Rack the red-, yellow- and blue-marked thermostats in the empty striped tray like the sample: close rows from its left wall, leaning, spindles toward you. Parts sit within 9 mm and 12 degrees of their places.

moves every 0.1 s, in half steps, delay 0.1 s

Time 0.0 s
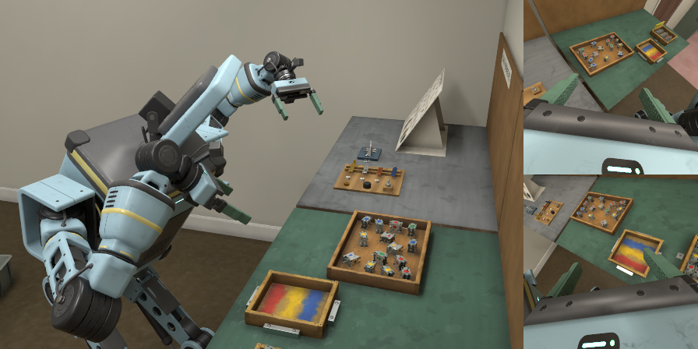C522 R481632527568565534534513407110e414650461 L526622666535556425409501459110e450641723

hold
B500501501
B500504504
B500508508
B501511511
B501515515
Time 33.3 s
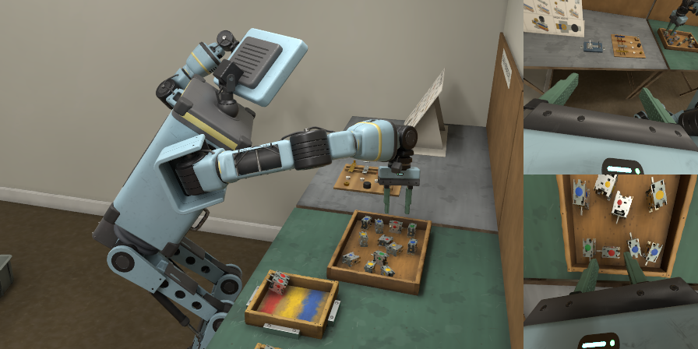C522 R590682613496597477401500516046e524623589 L498622802571556457447501415110e404641806

R501502502502528499500
R500504500502514499500
R500502500502506499500
R500502500500502500500
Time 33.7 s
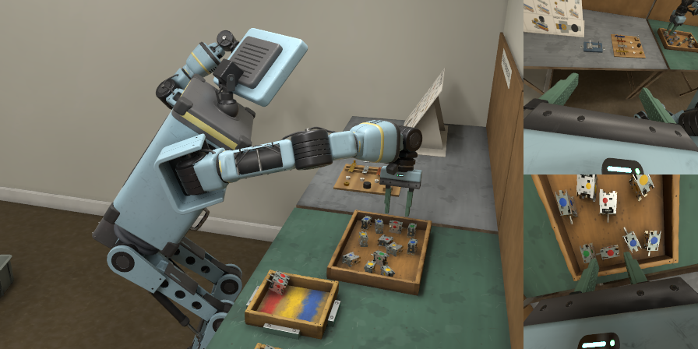C522 R590683614492598480407500536046e525623591 L498622802571556457447501415110e404641806

hold
R500500500500500500500
hold
hold
R501516497
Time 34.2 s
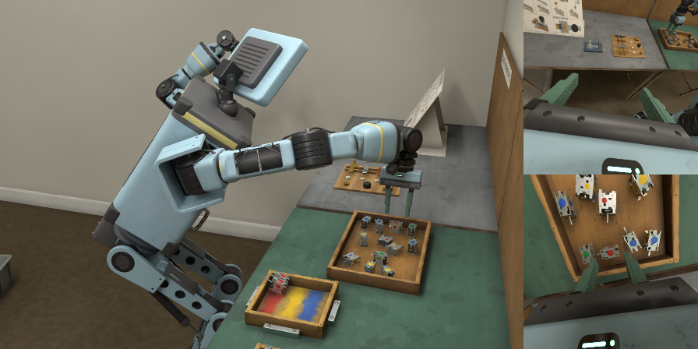C522 R590683614492598480407500536046e525623591 L498622802571556457447501415110e404641806

R500532494
R500538494
R500532496
R499520498
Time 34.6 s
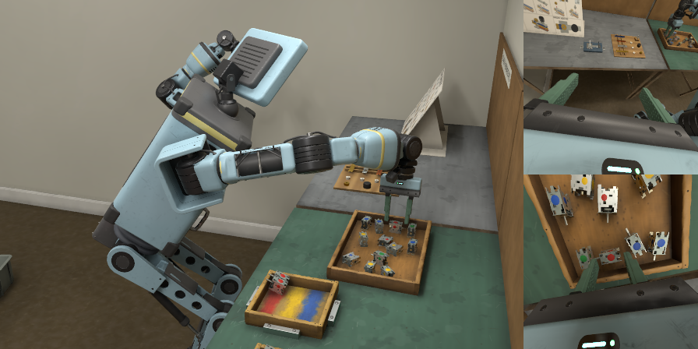C522 R590689613492598480407500536046e526626590 L498622802571556457447501415110e404641806

R500510500502500499483
hold
R498502501500500500500
hold
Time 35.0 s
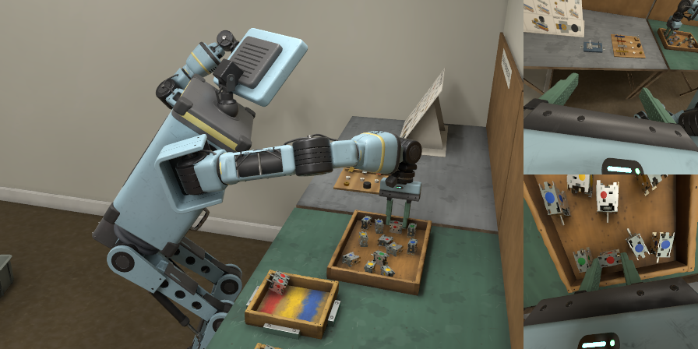C522 R590691612492598481407500536035e526627589 L498622802571556457447501415110e404641806

R500496500
R500478500
R497456499500498500490
R487456488499486498500
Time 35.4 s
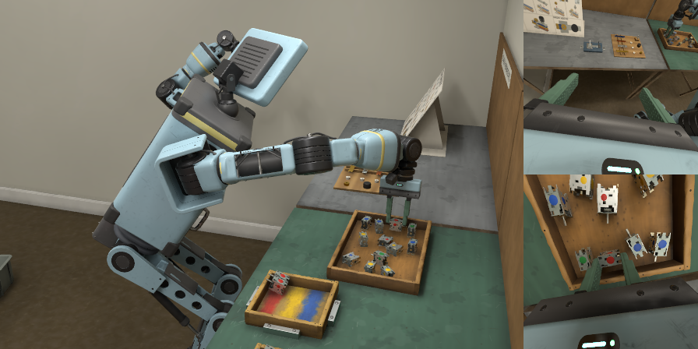C522 R590688612492598481407500536035e525626589 L498622802571556457447501415110e404641806

R475464473499472496500
R457472454498454494500
R444478442499438492500
R435482434501430491500
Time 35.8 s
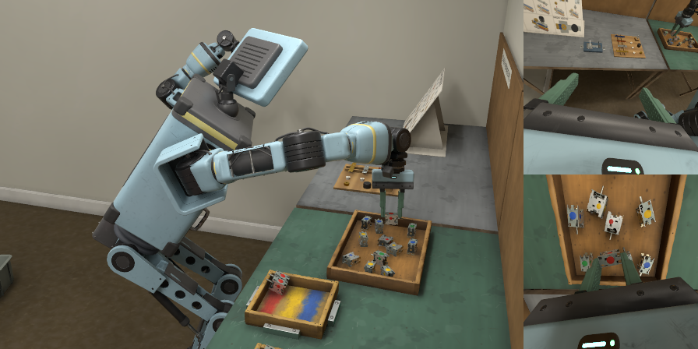C522 R583681605502598479401504510035e519620578 L498622802571556457447501415110e404641806

R433486435502430493500e416512386
R433488435502430493500e412540389
R433490435502430493500e405550399
R433492435504428492500e399554411
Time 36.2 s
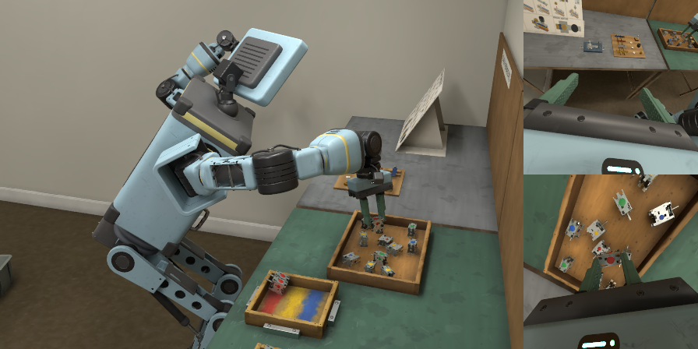C522 R566677589520597487413511451035e495625548 L498622802571556457447501415110e404641807

R435492434506428493500e393558422
R435494432507430495500
R435496432507430495500
R435496434507428495500
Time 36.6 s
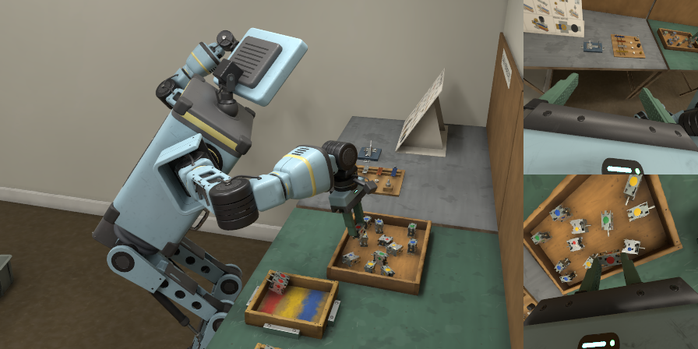C522 R553676576526596503446517417035e477634536 L498622802571556457447501415110e404641807

R433496435508428497500
R433498435506426500500
R433498433506426500500
R433498433509426501500
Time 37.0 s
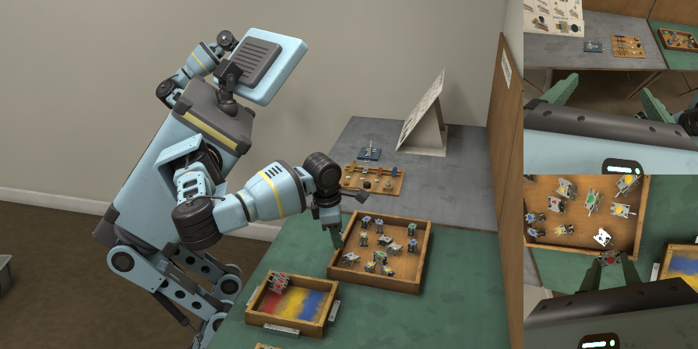C522 R538675562521595523498524403035e457643530 L498622802571556457447501415110e404641807

R433500433509426501500
R433502433508426504500
R437502438506430504500
R456500456503450503500
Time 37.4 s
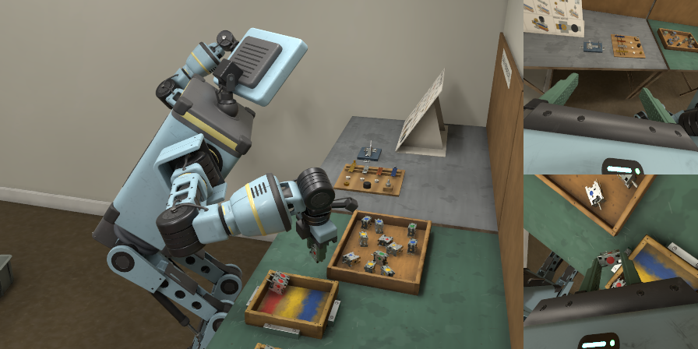C522 R523675547503593537548531418035e449647530 L498622802571556457447501415110e404641806

R477500479501472502500
R487502488499482503500
R487502488501486502500
R486500486501486502500
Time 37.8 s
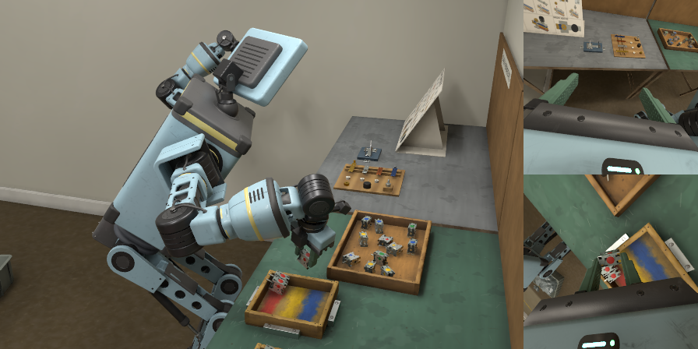C522 R518675542493592538564533431035e448647530 L498622802571556457447501415110e404641806

R487500488501486502500
R487502488501486502500
R487502488501486502500
R487500488501486502500
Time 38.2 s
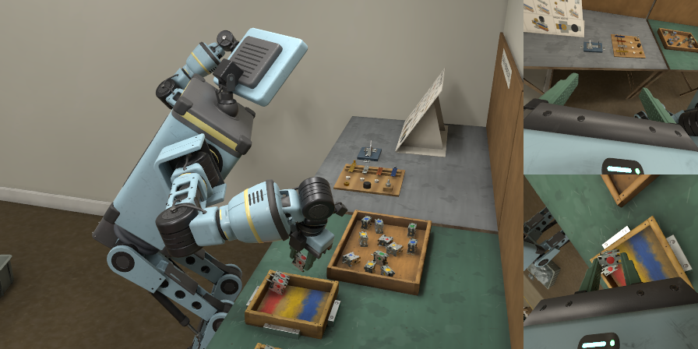C522 R514676539488592538571534439035e448647530 L498622802571556457447501415110e404641806

R487500488500486500500
R487502488500488500500e498496501
R490504489501490502500
R491504493501490502500
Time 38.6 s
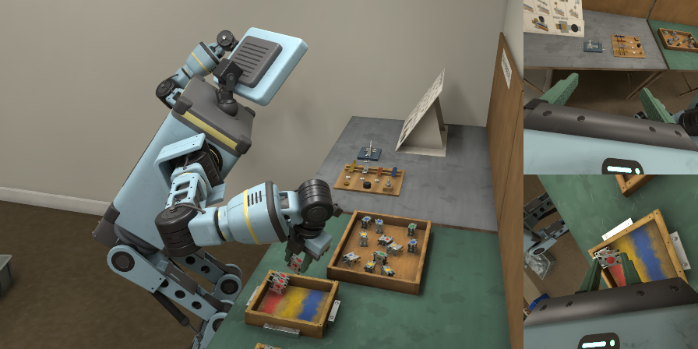C522 R511676536483592537577535447035e448646530 L498622802571556457447501415110e403640806

R491504493501490502500
R490502491503492501500
R490502491502492499500
R490502491500490500500
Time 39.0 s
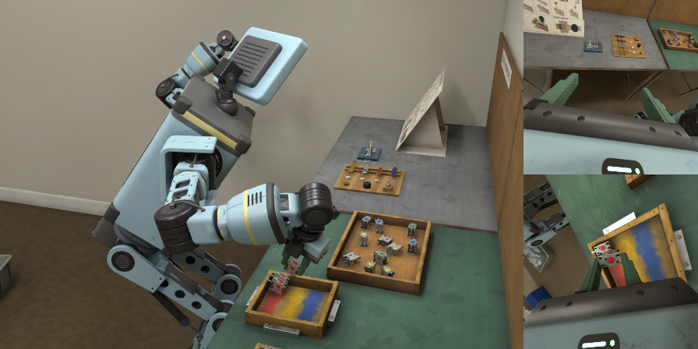C522 R509677534480591536580536453035e447645530 L498622802571556457447501415110e403640806

R491500493501490502500e494474502 Le502500499
R491502493501490502500e497472503
R490502491501488502500
R488500490501488502500
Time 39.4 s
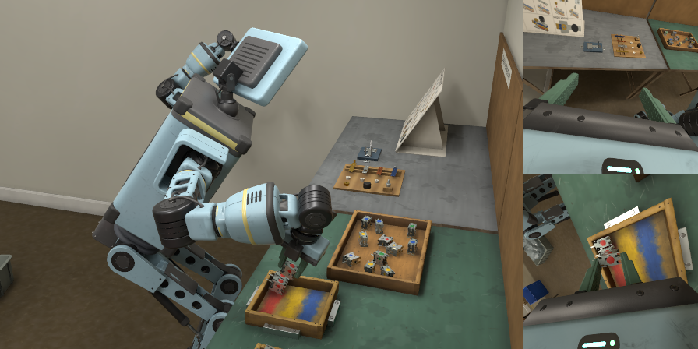C522 R508677532478591535583537458035e446642530 L498622802571556457447501415110e404641806

R488500491500490500500e496486501
R488504490500488500500e496486501
R485508488501486502500e496488501
R486508490501488502500e498488501
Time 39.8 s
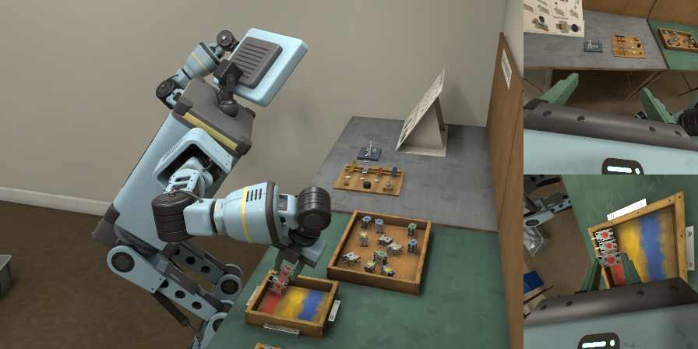C522 R505677530473591533586538466035e445639530 L498622802571556457447501415110e404641807

R492506495e496490501
hold
R498502501
hold
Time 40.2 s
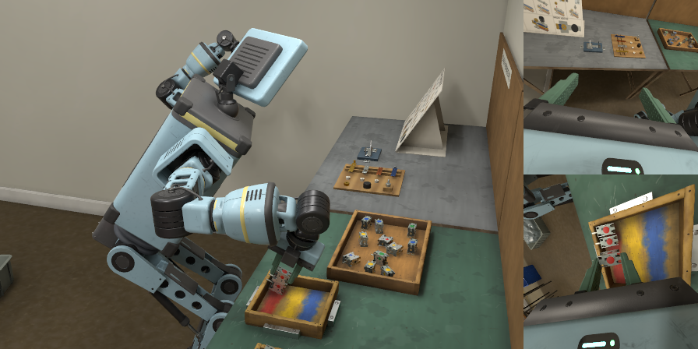C522 R503678529472590532587538470035e445637530 L498622802571556457447501415110e404641807

R500500500
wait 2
R496510500498498501500
R492522501
R486532503e487472505
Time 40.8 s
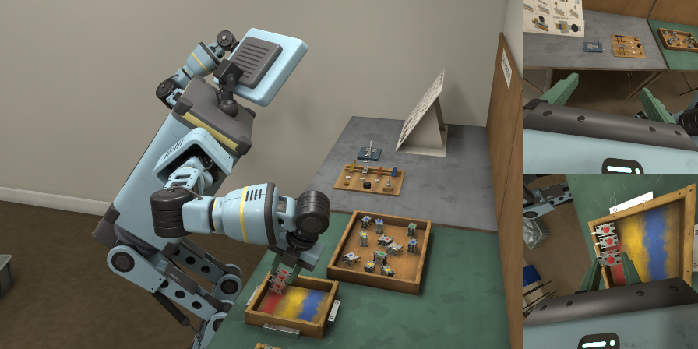C522 R503679529471590532587538470035e444636531 L498622802571556457447501415110e404641807

R485536506e485472506
R488532507e489482504
R493526509
R496518506
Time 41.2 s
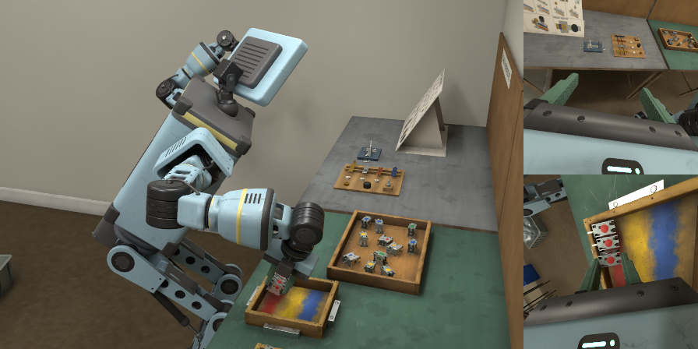C522 R500687530471590531587538470035e441631531 L498622802571556457447501415110e404641807

R497510503500500500510
R498504501500500500506
R502496499
R508478497
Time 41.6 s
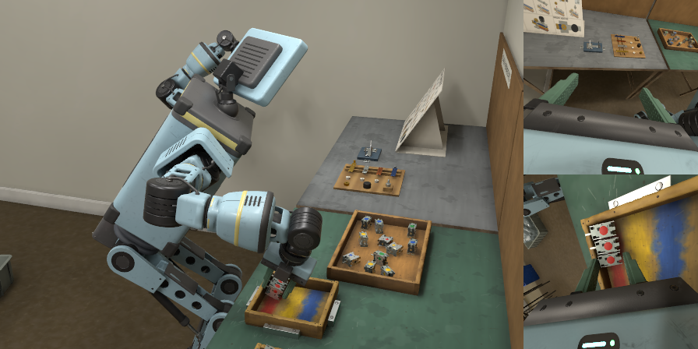C522 R499689531471590531587538470041e441631532 L498622802571556457447501415110e404641806

R516462498e515500499
R528458507499502498500e521498499
R537464518500504496500e523502498
R536476523500504496500e518508498
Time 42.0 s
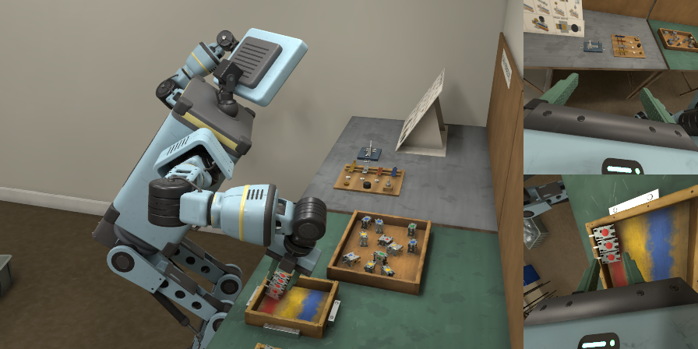C522 R503683531472591531587538469041e443631531 L498622802571556457447501415110e404641806

R529488521500504496500e520512497
R527492520
R527492520500502496500
R527494520500502496500
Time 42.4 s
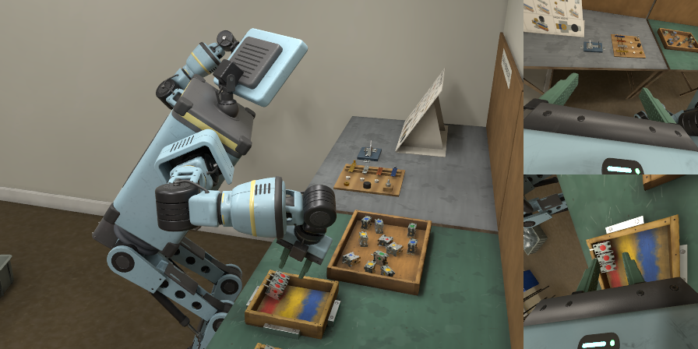C522 R510679536475592532588535467041e448634531 L498622802571556457447501415110e404641807

R525494521500504496500e518536496
R525494521500504496500e519518499
R527494522500504496500e513492501
R530496523500504496500e517466505
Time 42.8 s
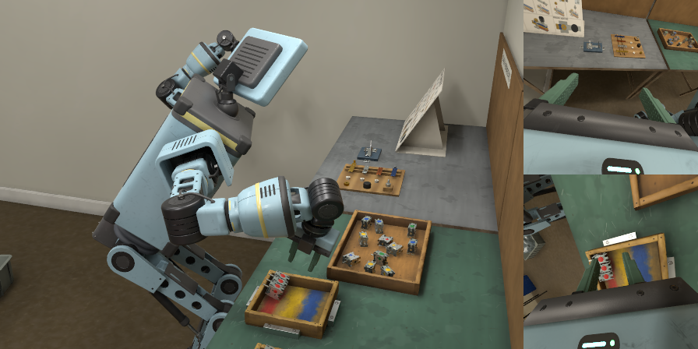C522 R516677541480592532588532465041e451640530 L498622802571556457447501415110e404641807

R532494524500504496500
R531494527500504496500
R531496527502504493500
R531496525502504493500
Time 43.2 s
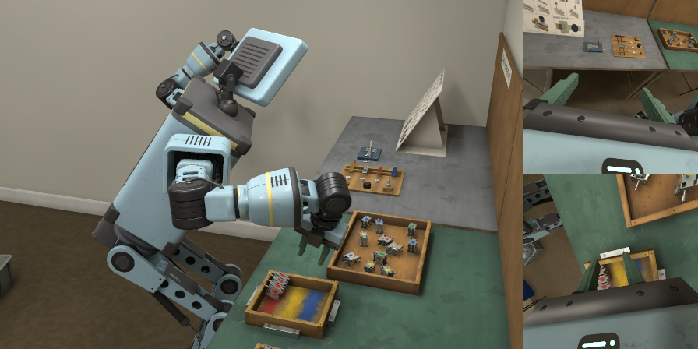C522 R523676547484593533588529462041e456630532 L498622802571556457447501415110e404641807

R549494542501506491500
R577494565500510487500
R593496579499512485500
R596498582501512485500
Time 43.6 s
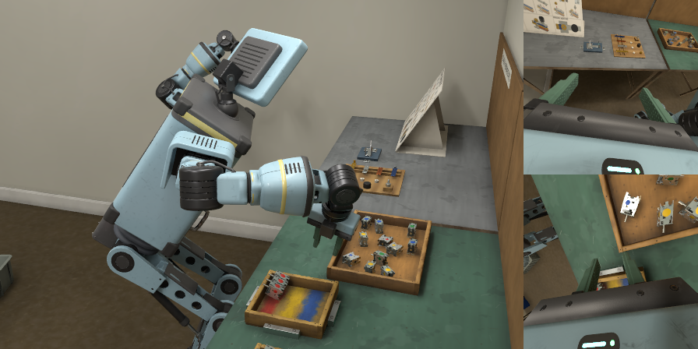C522 R534675556491594534588523458041e462621535 L498622802571556457447501415110e404641807

R594500581501512485500
R594502581500512483500
R594504581498512484500
R594508581498514484500
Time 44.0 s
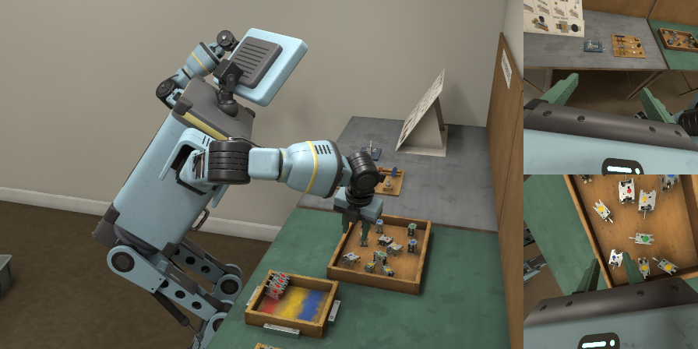C522 R555676574505594534586513451041e477611544 L498622802571556457447501415110e404641807

R588514576498512484500
R581520568499510485500
R559520551498508490500
R534518528499506492500
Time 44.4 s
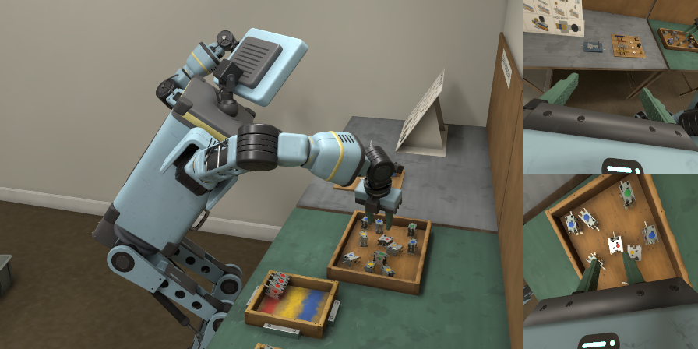C522 R574679591517593531583503444041e492608555 L498622802571556457447501415110e404641807

R517512511
R505508502
R502504499
hold
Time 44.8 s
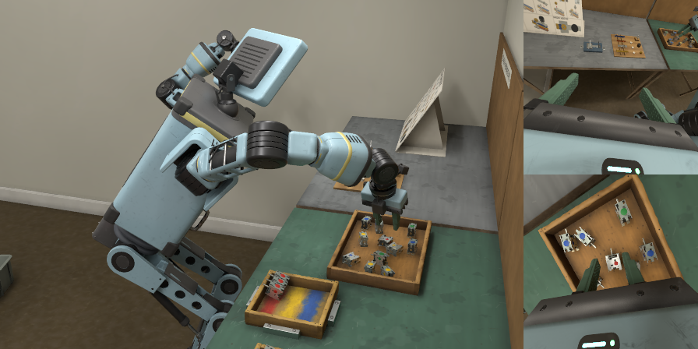C522 R579682595522593531581500442041e496608558 L498622802571556457447501415110e404641807

hold
R500520500
R501538502
R503540503
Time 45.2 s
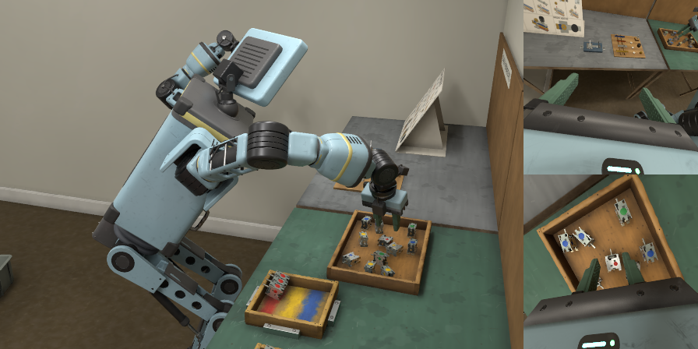C522 R579684595522593530581500442041e497608558 L498622802571556457447501415110e404641807

R503532503
R503528503
R501528504
R503518501
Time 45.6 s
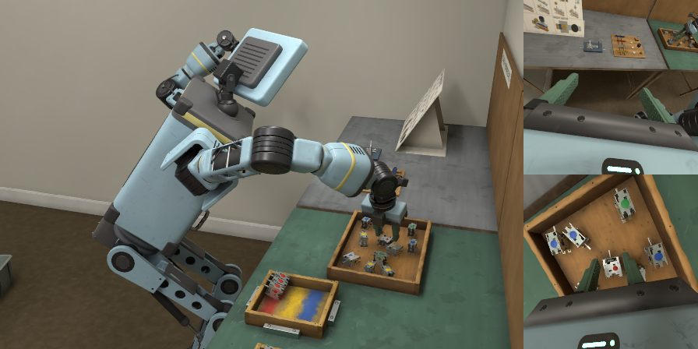C522 R580692596521593531581500442041e499611558 L498622802571556457447501415110e404641807

R500510500500500500482
R500504500
hold
hold
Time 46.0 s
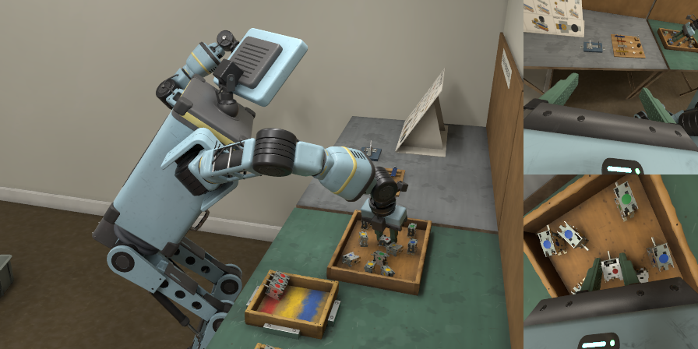C522 R580695596521593531581500442030e500613558 L498622802571556457447501415110e404641807

R500496500
R500476500
R497456499500498500490
R487452494500486500500
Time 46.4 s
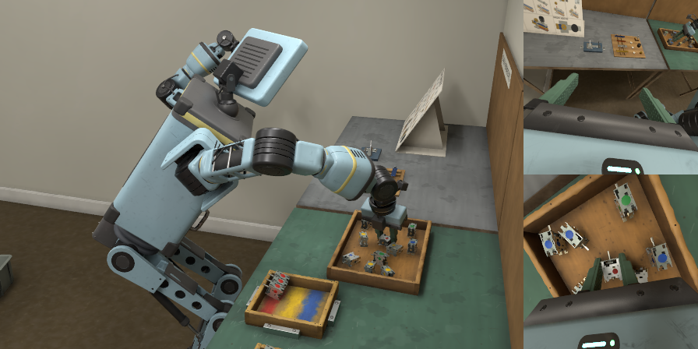C522 R580693596522593531581500442029e500612558 L498622802571556457447501415110e404641807

R471462485500470500500
R450470474500452500500
R434476467500436500500
R426482461500428500500
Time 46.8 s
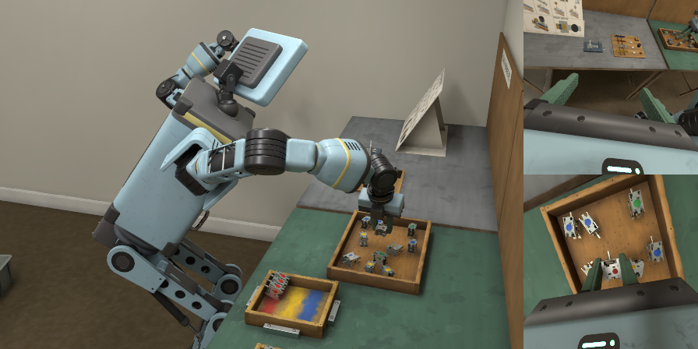C522 R574684593515593534592500461029e494611553 L498622802571556457447501415110e404641807

R426486461500426500500
R426490461498426501500
R423492460498426501500
R423494460500424500500
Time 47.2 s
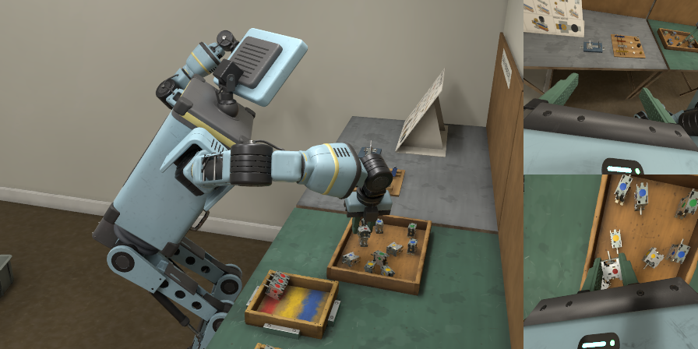C522 R555680583492593536597500522029e485617544 L498622802571556457447501415110e404641807

R426498461500424500500
R424500462498424501500
R423502460498426501500
R423504460498426501500
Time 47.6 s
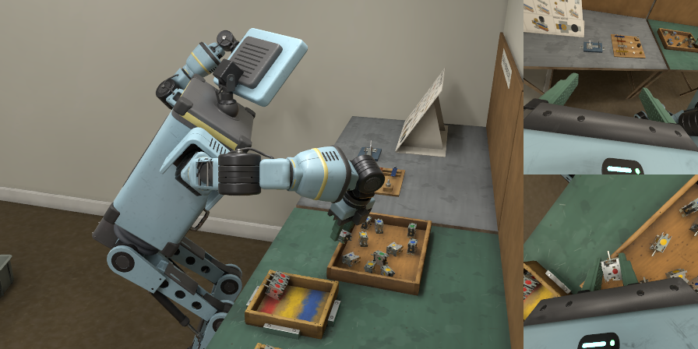C522 R541679576476593528575499567029e480619541 L498622802571556457447501415110e404641807

R426508461498426501500
R434512465498432501500
R444514469498444501500
R460514478499462503500
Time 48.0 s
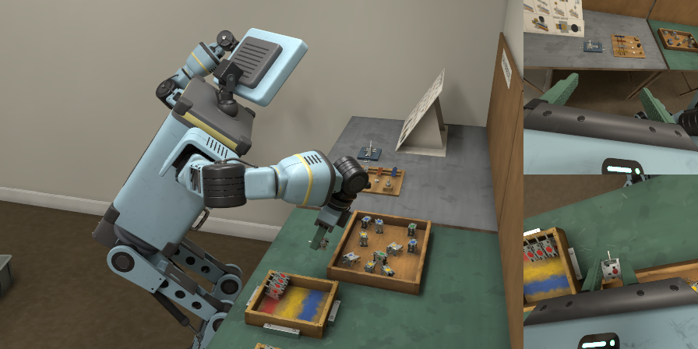C522 R525681568465593511529500596029e471624536 L498622802571556457447501415110e404641807

R479514489499478503500
R492510496
R497506499500498500500
hold
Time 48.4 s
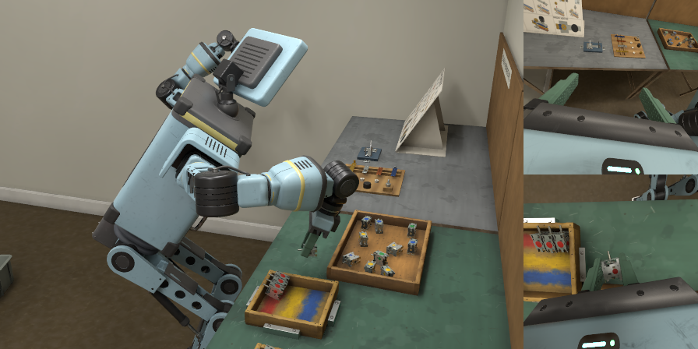C522 R519683564462593503510500600029e468627535 L498622802571556457447501415110e404641807

hold
hold
R499512503499500498500
R499526503
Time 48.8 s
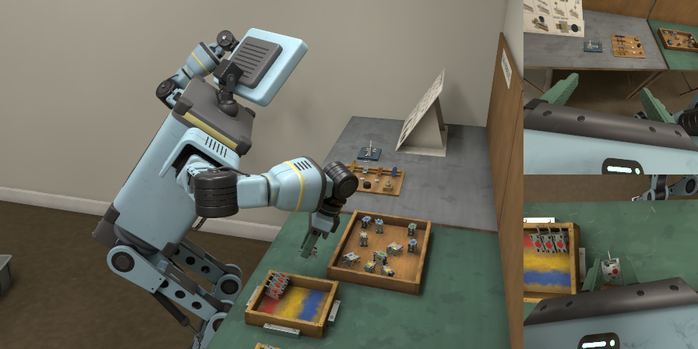C522 R519684564463593503510500600029e468628534 L498622802571556457447501415110e404641807

R500536500e500518496
R500540500
R500538500
R500530500
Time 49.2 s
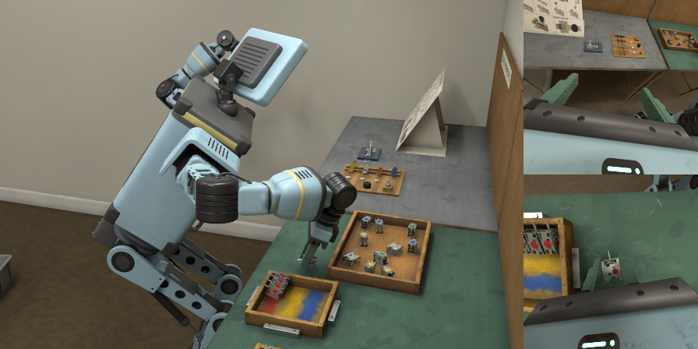C522 R519692565463593503509500600029e468630534 L498622802571556457447501415110e404641807

R500518500
R500510500500500500510
R500504500500500500506
hold
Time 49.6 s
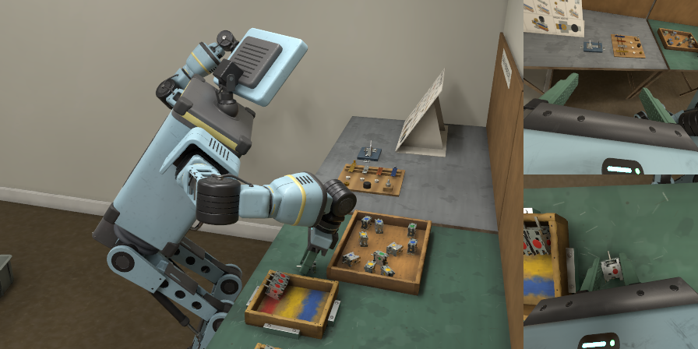C522 R519696565463593503509500600038e469631534 L498622802571556457447501415110e404641807

hold
R500496500
R502482499
R503466501501502497500
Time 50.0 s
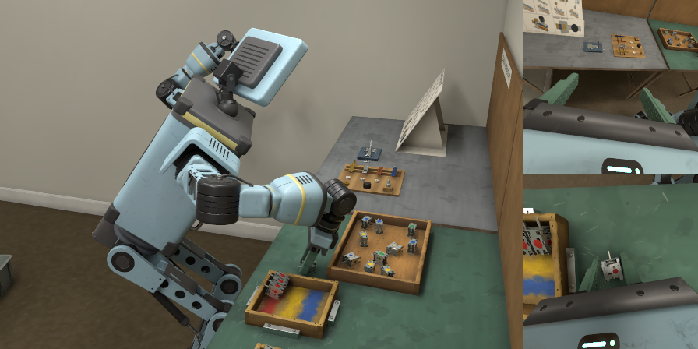C522 R519695565463593503509500600035e469631534 L498622802571556457447501415110e404641807

R503466503500516489500
R503476503497532480500
R503484503491546469500
R506486504486558462511
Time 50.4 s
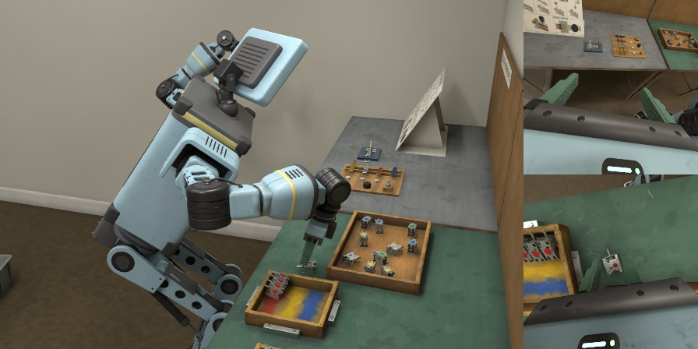C522 R520689565475597506526500597035e464633532 L498622802571556457447501415110e404641807

R507488506482564462500
R507490506477564466500
R507492506473564467500
R505494507470564471500
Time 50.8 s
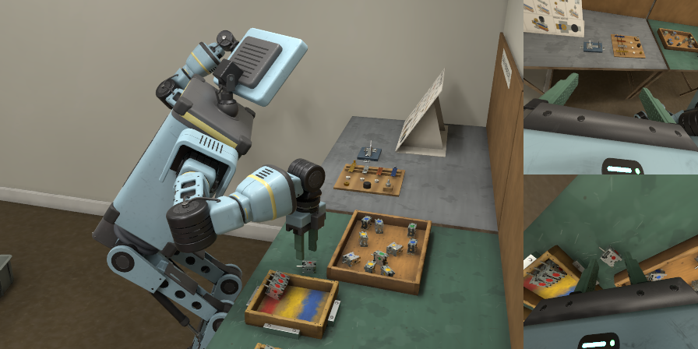C522 R521686566504600495568501574046e454644530 L498622802571556457447501415110e404641807

R505494507465566474500
R507496506463564480500
R507498506460564485500e579400529
R504500505460564489500
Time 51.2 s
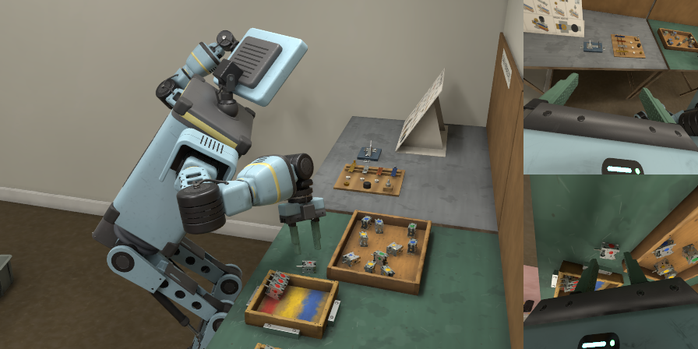C522 R522685568513592463594500533046e459635531 L498622802571556457447501415110e404641807

R505502507466556493500
R504502505473544497500e579424558
R503504501483528500500e551444547
R502504499491516499500
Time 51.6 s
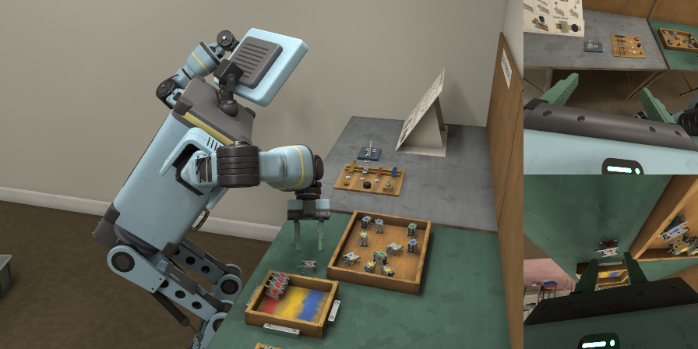C522 R523685569498580439600500496046e480615543 L498622802571556457447501415110e404641807

R499504498496508500500e513482517
hold
R500500500
hold
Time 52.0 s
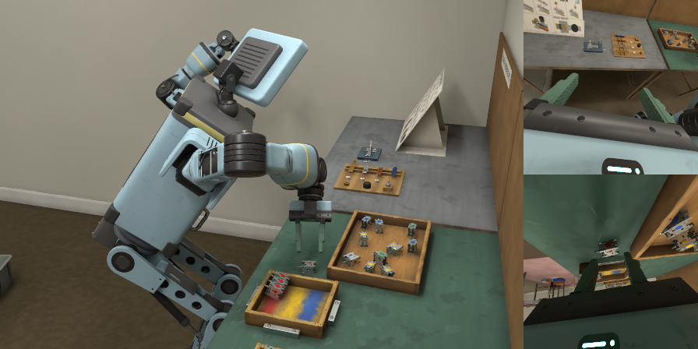C522 R523686568495578437600499491046e484610547 L498622802571556457447501415110e404641807

hold
R499512496500498500500
R497524492499496503500
R497534491
R499536492500498500500
